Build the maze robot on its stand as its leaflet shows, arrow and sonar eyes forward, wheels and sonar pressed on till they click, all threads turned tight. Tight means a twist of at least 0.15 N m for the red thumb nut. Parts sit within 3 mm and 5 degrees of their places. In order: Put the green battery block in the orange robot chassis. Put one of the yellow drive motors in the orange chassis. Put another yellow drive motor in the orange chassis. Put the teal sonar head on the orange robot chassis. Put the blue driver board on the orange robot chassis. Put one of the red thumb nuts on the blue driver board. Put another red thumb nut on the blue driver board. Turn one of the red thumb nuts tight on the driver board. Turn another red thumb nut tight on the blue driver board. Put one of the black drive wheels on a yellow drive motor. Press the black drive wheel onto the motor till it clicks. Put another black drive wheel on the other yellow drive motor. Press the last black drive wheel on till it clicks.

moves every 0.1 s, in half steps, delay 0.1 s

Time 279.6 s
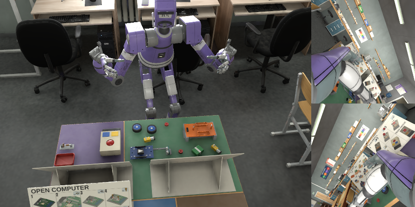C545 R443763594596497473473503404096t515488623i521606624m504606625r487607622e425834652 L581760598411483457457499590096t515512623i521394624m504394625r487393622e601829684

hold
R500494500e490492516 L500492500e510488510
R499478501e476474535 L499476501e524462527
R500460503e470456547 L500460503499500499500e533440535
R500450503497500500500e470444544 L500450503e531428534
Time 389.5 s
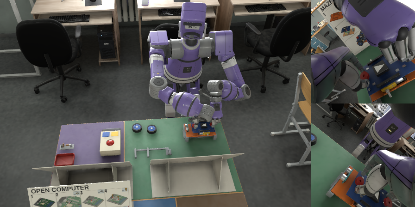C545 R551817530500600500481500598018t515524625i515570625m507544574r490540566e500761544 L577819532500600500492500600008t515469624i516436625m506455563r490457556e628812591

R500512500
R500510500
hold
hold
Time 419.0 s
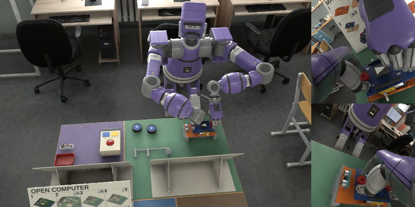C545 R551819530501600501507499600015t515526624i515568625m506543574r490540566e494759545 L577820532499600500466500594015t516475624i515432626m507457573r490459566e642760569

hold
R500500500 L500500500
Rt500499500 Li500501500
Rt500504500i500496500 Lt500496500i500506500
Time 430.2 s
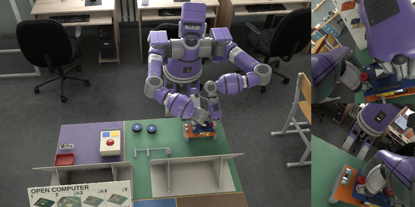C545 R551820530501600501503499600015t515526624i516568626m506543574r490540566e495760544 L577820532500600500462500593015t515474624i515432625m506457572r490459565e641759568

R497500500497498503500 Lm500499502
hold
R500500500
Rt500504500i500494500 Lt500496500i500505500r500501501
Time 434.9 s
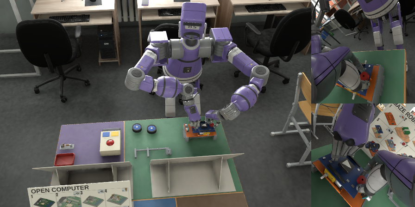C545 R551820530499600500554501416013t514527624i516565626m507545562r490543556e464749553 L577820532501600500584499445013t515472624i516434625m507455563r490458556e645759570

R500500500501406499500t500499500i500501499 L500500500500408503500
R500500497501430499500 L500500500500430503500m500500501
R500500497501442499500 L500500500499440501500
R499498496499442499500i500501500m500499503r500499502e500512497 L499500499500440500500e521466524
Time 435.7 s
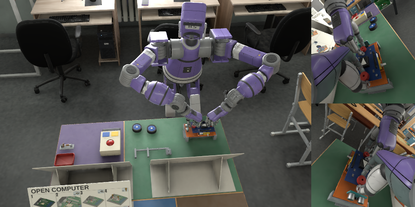C545 R551820530499600500600501506015t515526624i515567625m507544568r490540562e462755554 L577820532501600500588499547014t515473624i515433625m507455564r490458556e656748583

R500500500500424500500m500499505 L499500501500426500500t500501500i500500501m500501503r500501503e510554510
R501502501500420500500 L501500499500420500500m500501505r500501505e503564503
R501500499500408500500r500500501 L503502497499406499500m500501505r500501505
R501502499499398501500 L500502497499394499500m500500504r500501504
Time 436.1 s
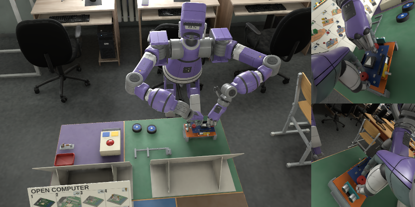C545 R551820530500600500581500558015t515526624i515568625m507543573r490540565e473761549 L577820533500600501551499586014t515474624i515432626m507456567r490459560e657759583

R500502500499392501500 L500502497499390499500
R500500500499400501500e596488480 L500500497499400499500i500499499e435524438
R500500500500438503500 L500500500499438499500
R500500497500476503500m500500501 L500500500499476499500m499500501r500500501
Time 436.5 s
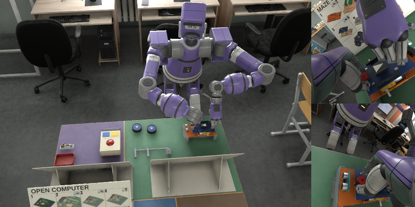C545 R551820530501600500524499597015t515526624i515568625m507543573r490540566e490760545 L577820532499600500483500599014t515474624i515432625m507456570r490460563e646764573

Lt500501500m499500502r500500502
Li500500501r500500502
Rt500502500i500499500 L500500500501500499500t500498501i500501501m500500503r500500502
Rt500508500i500493500 Lt500492500i500507500
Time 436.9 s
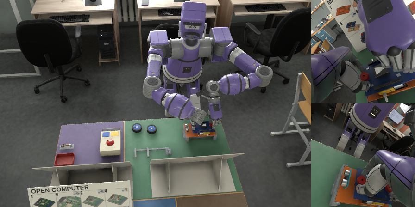C545 R551820530500600501520499598015t515526624i515568625m507543574r490540566e491760545 L577820532500600500478500598016t515474624i515431625m506456572r490460565e646764572

R499502499t500510500i501490500 L499502501t500494500i500507500
Rt500504499i500497499 Lt501488497i502513497m500500499r500500499
Rt502517494i503484494m500500498r500501498 Lt502474490i504526489m500500497r500500497
Rt504532485i505470485m500500497r500500497 Lt505461480i508538478
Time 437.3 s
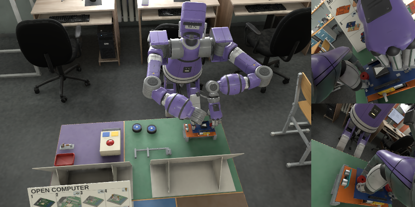C545 R551820530500600501520499598008t515530624i515564625m507543574r490540566e491761545 L577820532500600500478500598008t515469624i515436626m506456573r490460565e645764572

Rt505539480i507463480m500500497 Lt505461479i508539478m500500497r500500497
Rt505537481m500500497r500500497 Lt505459479i508539478m500500497r500500497
R500500500499508499500t506538480i506462479m500500497r500500497 L501500501500508500500t505460479m500500497
R500500500497536500500m500500497 L500500500500538500500m500500497r500500497
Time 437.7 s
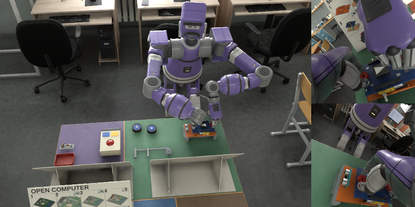C545 R551820530500600501520500598005t514533623i516563624m507543570r490540562e491761545 L576820532500600500479500598006t515468624i516437625m506456569r490459561e646764572

R500500500499566501500m500500497r500501497e441496509 L500500500500570500500m500500497
R500500500500582500500 L500500500500588500500m500500497r500499497
R500500500501578499500m500500497r500501497 L501500501501592501500e548474551
R500500500500548497500 L501502501501592501500m500500497r500499498
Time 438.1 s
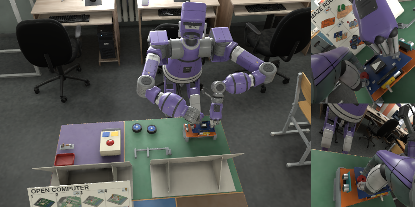C545 R551820530499600500561501579005t514533623i516563624m507543567r490541559e477760548 L577820532501600500527500596006t515468624i516437625m506456566r490459558e655761581

R500500500501518499500m500500497r500501498 L500502500501584501500
R501500499500504500500 L500500500500552503500
Lm500499499r500498499
Rt509538480m500501499r500501499
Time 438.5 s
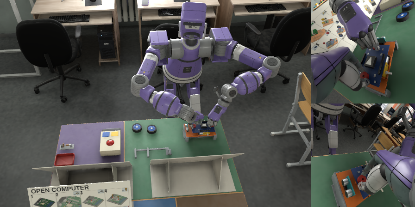C545 R551820530500600500572500569005t513533623i516563624m507543564r490542556e475760548 L577820532500600500568500574006t516468624i515437625m506456563r490458556e658758585

hold
R501500499500508500500 L499500501500506500500
R500500500500546500500e462488513 L499502501501534499500
R500500500500574500500 L499502501501562499500
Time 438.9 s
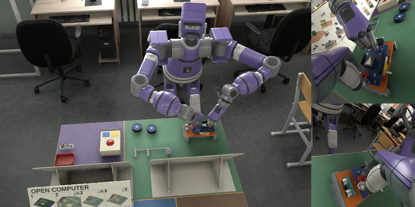C545 R551820530500600500575500566006t515533623i516563624m507544563r490543556e472759549 L577820532500600500570500571007t516468624i515437625m507455562r490456555e658757585

R500500500499556499500 L500502500500574500500
R500500500499524499500 L500502500500570500500
R501500499 L499500501501546501500e489502486
L497500503501520501500
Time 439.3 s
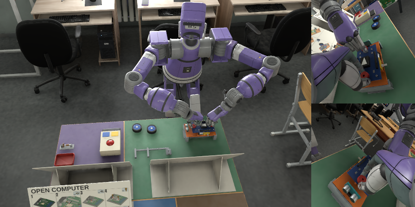C545 R551820530500600500593500538006t513533623i516563624m507544563r490543556e466758552 L577820532500600500595500531007t520468624i515437625m507455562r490456555e657757582

Lt499460479
hold
R501500499500506500500 L500500500499510499500
R501500499500534500500t510538479i507463480m500501500 L500500497499542499500e486530486
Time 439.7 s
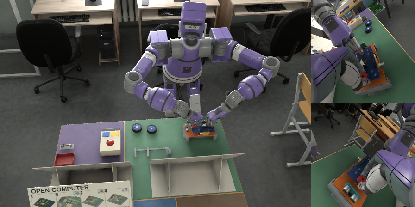C545 R551820530500600500593500537006t513533623i516563624m507544563r490543556e466758552 L577820533500600501596500527006t517467624i516438625m507455562r490456555e656757582

R500500500500558500500 L500500497499576499500
R500500500501546499500e477474511 L500502497500596500500
L499500496500598500500
L499500496500562500500t496463480i508539477
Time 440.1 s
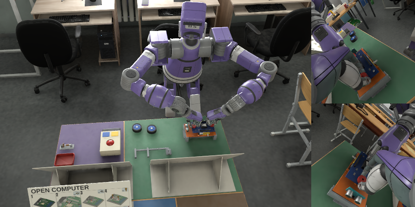C545 R551820530500600500600500509006t513533623i516563624m507545563r490543556e462753554 L577820533500600500597500475004t523465623i515438625m507455562r490456555e648763574

L499500499501528499500
R501500499 Lt489466481
Rt511539479
Lt497480488i506529482
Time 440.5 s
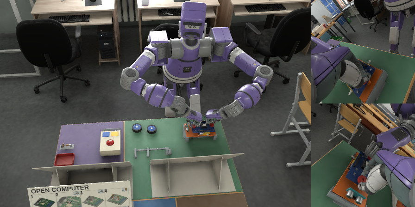C545 R551820530501600500600499509006t512533623i516563624m507545563r490543556e462753554 L576820534499600501590501455000t524449617i517448621m507455562r490456555e645764572

L508500489t497481489i506528483
L508494489t495493496i504518491m500500502r500502503
Rt513539479 L510486487t491514505i500497501m500501504r500503506
L508482489t489528508i498484503m500501510r500503510
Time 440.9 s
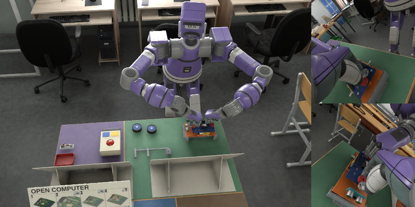C545 R551820530501600500600499509006t513533623i516563624m507545563r490543556e462753554 L576820534500600501589501455000t526447617i517448622m507455563r490458557e645763572

L507482490t490527507i498483503m500501506r500502507
L506486492t488528506i498485502r500500504e503486500
Lt486527505i499495501m500500502
L504500490t485524503
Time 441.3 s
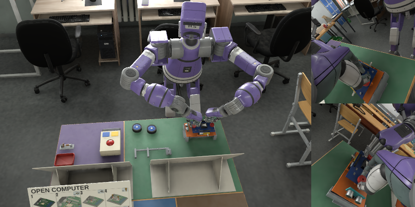C545 R551820530501600500600499509006t515532623i516563624m507545563r490543556e462754554 L576816533500600500590500456012t518470623i515430625m507457570r490460565e646761572

L501502499t498503501i500502500
L500508500t503494500m500500502
L500514500
L501516499
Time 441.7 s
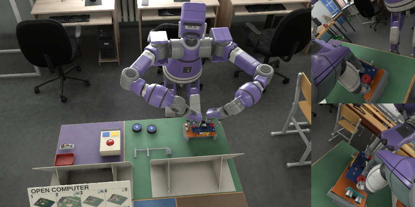C545 R551820530501600500600500509007t516532624i516563624m507545563r490543556e462753554 L576818533500600500590500456020t513478625i515431626m507457573r490460566e646762572

L501514499
Lt501499500
hold
L501502501
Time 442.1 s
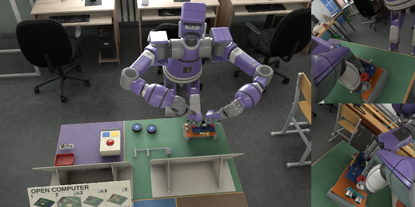C545 R551820530500600500600500509006t516532624i516563624m507545563r490543556e462753554 L576820532500600500590500456017t515476625i515432626m507457574r490460566e645763572

hold
R500500500
hold
Li500499500
hold
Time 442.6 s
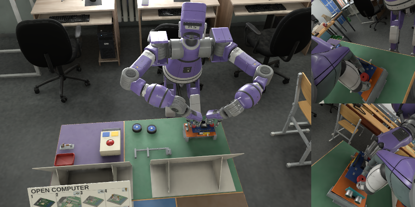C545 R551820530500600500600500509007t516532624i515563624m507545563r490543556e462753554 L577820533500600500590500456017t515476625i515431625m507457574r490460566e646763572

Rt507532485i506470486
R500502500t503513496i502488496
R500504500t500499500i501500500 L499500499
R500504500499502501500i500501500
Rt501499500i500502500
Rt501499500i500502500
Rt501497499i500504500
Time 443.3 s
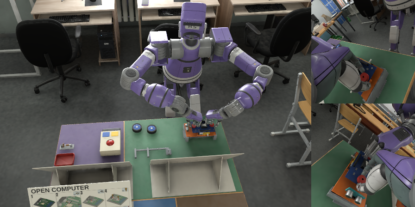C545 R551820530500600500600500508010t516530624i516565624m507545563r490543556e462753554 L577820532500600500590500456017t515476625i515431625m507457574r490460566e645763572

hold
hold
Rt500499500i500503500
Ri500503501
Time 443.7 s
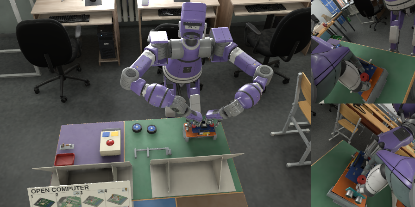C545 R551820530500600500600500508015t517527623i516568624m507545563r490543556e462753554 L577820532500600500590500456017t515476625i515431625m507457574r490460566e645763572

Ri500503501
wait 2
R501502501t499499501i499503501m499498511r500497510 L501502499
R504502504t499506500i500495500m499498510r500497509 L504502499
Rt500514497i501487497m500499505r500499505 Li500498500
Rt499497501i499502501m500500502r500500503 Li500499500
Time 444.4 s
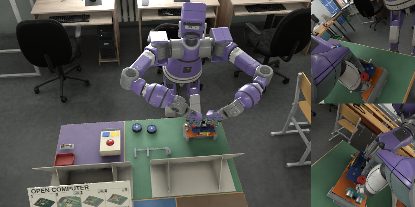C545 R551820530500600500600500508011t516528624i516566625m506543572r490540564e462753554 L577820532500600500590500456017t515476625i515431625m507457574r490460566e646763572

Ri499506501m500500502 L500500500
Rt500494501i499508502
R500502500i499508501m500501502
Rt500499500
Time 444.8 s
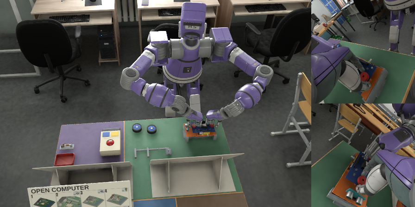C545 R551820530500600500600500508016t515524625i515567625m506543574r490540566e462753554 L577820532500600500590500456017t515476625i515430625m507457574r490460566e646763572

Rt500507500i500497501 Lt500494500i500505500
Rt500507500i500496500
Rt500506500i500494500 Lt500494500i500505500
Rt500502499i500495499 Lt500499500i500501500
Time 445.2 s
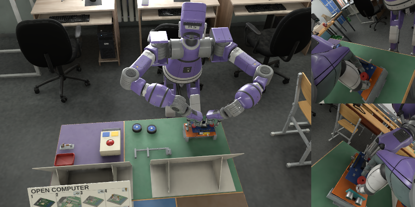C545 R551820530500600500600500508013t515528625i515568626m506544574r490540566e462753554 L577820532500600500590500456011t515471625i515434626m507457574r490460566e646763572

Rt501508498i501491498m500500498r500500499 Lt500493498i501507498
Rt501514496i502486496m500500497r500500497 Lt501487496i502513496m500500497r500500497
Rt502517495i503485495m500500497 Lt501483494i502517495
Ri502486495m500500497r500500497 Li502516495m500500497r500500497
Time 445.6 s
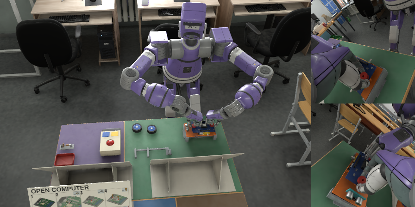C545 R551820530500600500600500508008t515529624i515562625m506544572r490540564e462753554 L577820532500600500590500456008t516469624i515436625m507457572r490460564e646763572

Rt502517495i502486495m500500497r500500497 Lt501484495m500500497r500500497
Rm500500497 Lm500500497
Rm500500497r500501497 Lm500500497r500500497
Lm500500497r500499497
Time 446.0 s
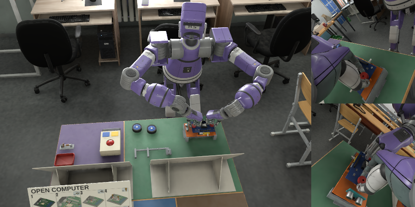C545 R551820530500600500600500508008t515530624i515562625m507544569r490540561e462753554 L577820532500600500590500456008t516469624i515436625m507456569r490460561e646763572

Rm500500497r500501497
Lm500500497r500499498
Rm500500497r500501498
Lm500499498r500499498
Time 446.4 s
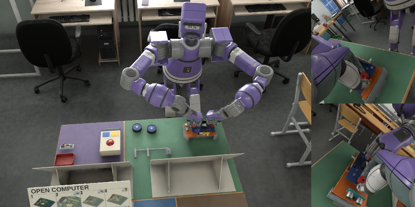C545 R551820530500600500600500508008t515530624i515562625m507544565r490542557e462753554 L577820532500600500590500456008t516469624i515436625m507456564r490458557e646763572

hold
Rt502518495m500501498r500501499
Li503516495m499499499r500499500
hold
R500504500 L500502500
R500506500
L500504500
R500508500 Lt500486496i501513496
